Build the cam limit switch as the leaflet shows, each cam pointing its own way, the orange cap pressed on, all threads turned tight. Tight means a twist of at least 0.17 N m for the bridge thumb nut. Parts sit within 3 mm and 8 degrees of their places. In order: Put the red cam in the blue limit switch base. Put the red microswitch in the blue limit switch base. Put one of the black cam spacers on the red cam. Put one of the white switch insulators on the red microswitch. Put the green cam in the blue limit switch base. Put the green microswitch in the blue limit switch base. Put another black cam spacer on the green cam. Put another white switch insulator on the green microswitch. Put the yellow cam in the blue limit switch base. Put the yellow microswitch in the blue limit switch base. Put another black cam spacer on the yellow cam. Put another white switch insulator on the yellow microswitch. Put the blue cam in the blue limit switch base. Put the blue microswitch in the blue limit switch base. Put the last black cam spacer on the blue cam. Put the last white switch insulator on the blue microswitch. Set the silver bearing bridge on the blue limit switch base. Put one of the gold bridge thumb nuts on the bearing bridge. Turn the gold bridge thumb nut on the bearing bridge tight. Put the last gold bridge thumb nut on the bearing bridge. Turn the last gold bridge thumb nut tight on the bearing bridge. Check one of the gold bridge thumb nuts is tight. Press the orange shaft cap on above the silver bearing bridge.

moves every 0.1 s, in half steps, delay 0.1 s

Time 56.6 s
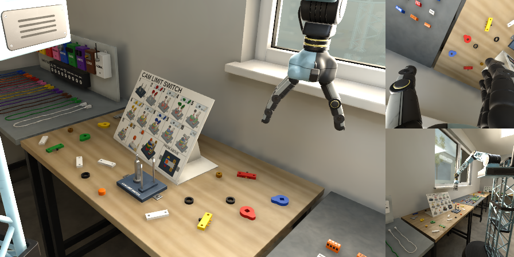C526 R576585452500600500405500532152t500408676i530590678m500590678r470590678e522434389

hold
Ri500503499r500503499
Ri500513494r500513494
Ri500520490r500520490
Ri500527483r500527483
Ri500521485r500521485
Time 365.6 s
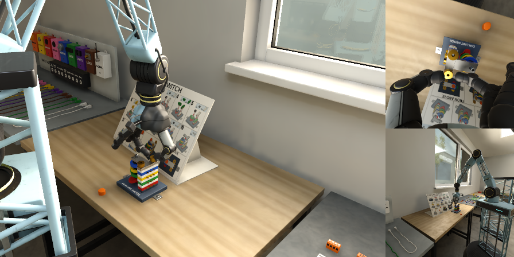C526 R474630472501600500408501538022t500476658i530624657m500521660r470624657e448463416

R500500498500390502500
R500500498500390500500
R500500498500392500500e540512464
R500500498500392500500
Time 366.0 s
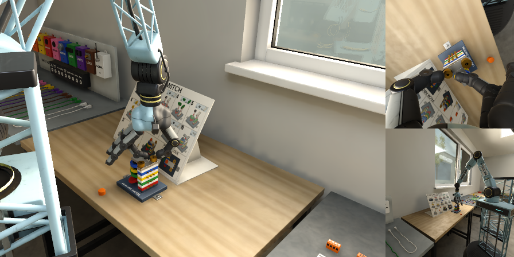C526 R474630472500600500407500463022t500476658i530624657m500521660r470624657e455465410

R502500500500392502500t500501500m500497500
R500502498500392500500m500495500
R502500500500402500500
R500500498500438500500m500495500
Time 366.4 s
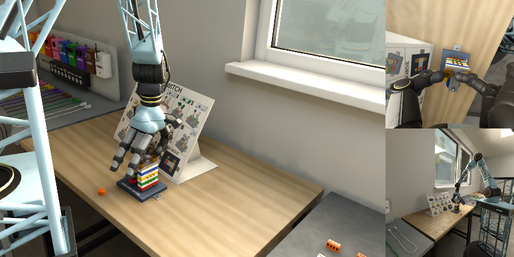C526 R475630471500600500458500409018t500476658i530624657m500518660r470624657e463468403

Rm500495500
Rt500502499m500499499
R498500502500500500500t500505498i500498503m500495497r500496503
Rt500508497i500495505m500491495r500493506
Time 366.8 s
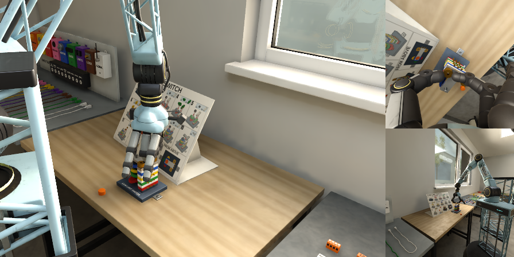C526 R475630471500600500475500403014t500477658i530624657m500514659r470624657e464469402

R500500500t500510496i500493506m500488494r500492506
R500500500500528500500t500514493i500492506m500481489r500492506
R498500500500568500500t500516491i500492506m500478486r500492506
R498500500500598500500t500517491i500492506m500476485r500492505
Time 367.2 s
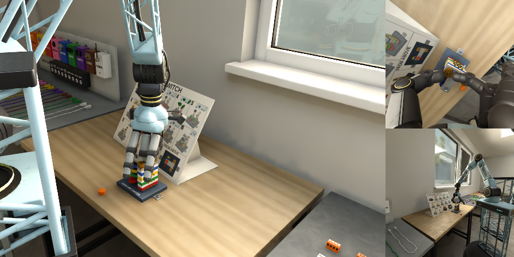C526 R475630472500600500464500407014t500478658i530616664m500515660r470615665e462468404

R498500500500610500500i500492505r500492505
R500502500500612500500i500492505r500492505
R500502500500610500500i500492505r500492505
R498502500500610500500i500492505r500492505
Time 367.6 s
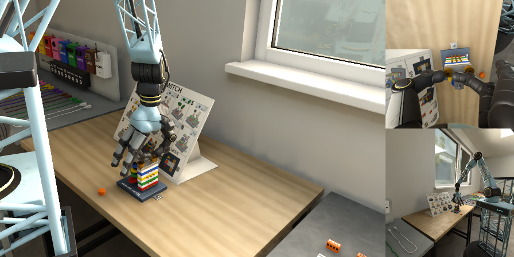C526 R474630472500600500415500447012t500478659i530607670m500514660r470606670e456465409

R500502500500612500500t500517490i500492504r500493504
R500502502500612500500
R500502500500612500500
R500502500500612500500i500497501r500499500
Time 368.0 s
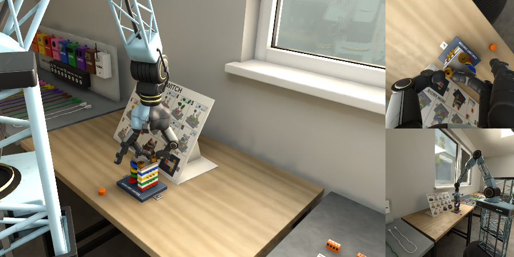C526 R475630473500600500402500519013t500478659i530598675m500514660r470598676e448463415

R500502500500612502500e477498525
R500502502500614502500
R500502500500612502500r500498500
R500502502500576500500
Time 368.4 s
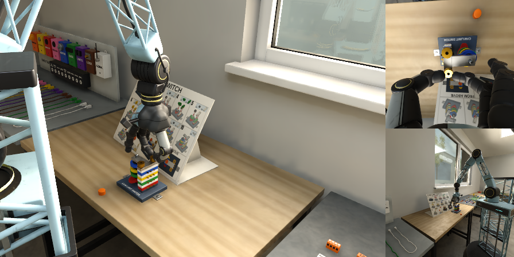C526 R475630473500600500451500587012t500478659i530595676m500514660r470596676e441462422

R500502500500534500500
R498502500
hold
hold
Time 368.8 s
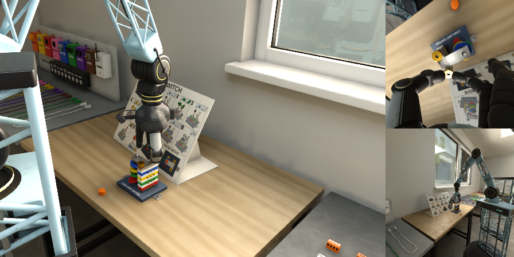C526 R475630473500600500473500596013t500478659i530595676m500514660r470594676e440462423

R500502500500526500500
R500502500500552500500
R500502502500566500500
R500502502500564500500t500513493m500481489
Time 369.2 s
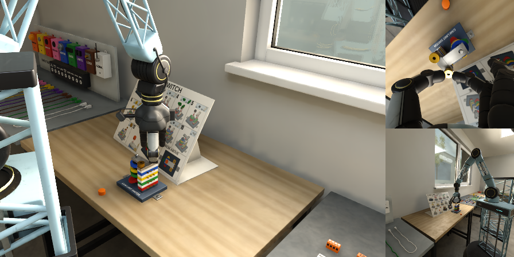C526 R475630473500600500499500600013t500478659i530595676m500515661r470594676e438462425

R500502502500542500500t500504498m500493497
R500500500t500499500m500499500
R500500500500504500500m500501500
Rt500499500
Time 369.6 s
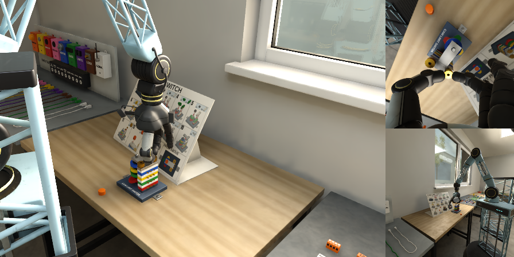C526 R475630473500600500518500598014t500478659i530595676m500515661r470594676e437462426

Rt500498500m500502500
Rt500496500i500504498m500504500r500504498
Rt500496499i500515492m500507499r500515493
Rt500498499i500520488r500522488
Rt500500499i500519488r500519488
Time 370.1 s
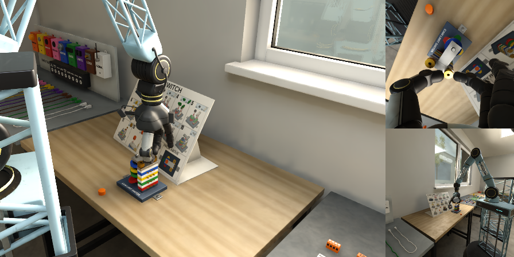C526 R475630473500600500518500598022t500474659i530604671m500520660r470604672e437462426

R500500500500478500500t500502499i500515489m500501500r500514489
R498502498500436500500t500502500i500510493m500499500r500509492
R498502496500404500500t500504500i500506495m500497500r500507494
R498500496500392500500t500505500m500495500r500504497e532502469
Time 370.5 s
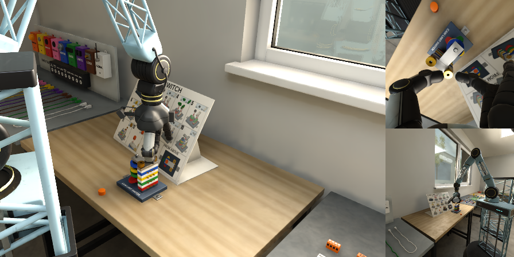C526 R475630473500600500491500600023t500476658i530623659m500522660r470622659e439462424

R498500498500400500500m500495500
R498500500500438500500t500504500m500495500
R498500502500476500500t500498500m500495500
Rm500499500
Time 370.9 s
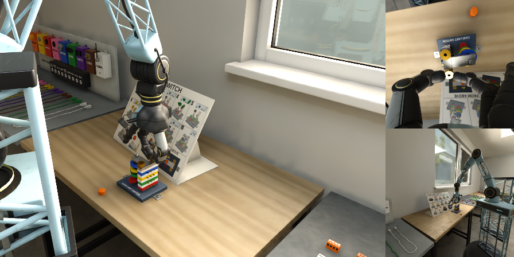C526 R475630472500600500440500580014t500479658i530624657m500517660r470625657e443462420

R500500502500508500500t500506496i500497503m500492495r500496503
R502500500500534500500t500512493i500493506m500484490r500493506
R502500500500560500500t500517491i500493506m500477485r500493506
R500500500500574500500i500492506r500492506
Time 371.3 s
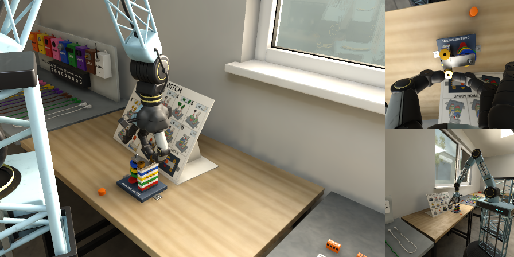C526 R475630473500600500445500584014t500478658i530622660m500515660r470621660e443462421

R500500500502576500500i500492506r500492506
R500500500502576500500t500516491i500492506r500492506
R500500500500570500500i500492505m500476485r500492505
R500502500500544500500i500492505r500492505
